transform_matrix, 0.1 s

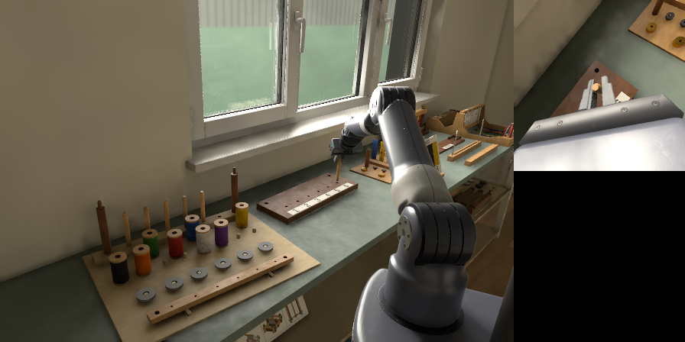R 388 -701 127, 32 -56 -76, -87 -50 0, 12. Base. Camera 120 703 649, 37 -85 -38, -91 -41 1
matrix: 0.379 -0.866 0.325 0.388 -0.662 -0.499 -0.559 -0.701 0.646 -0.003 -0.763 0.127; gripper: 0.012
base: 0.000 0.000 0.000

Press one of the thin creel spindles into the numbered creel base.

matrix: 0.382 -0.866 0.322 0.388 -0.664 -0.499 -0.557 -0.700 0.643 -0.001 -0.766 0.125; gripper: 0.000
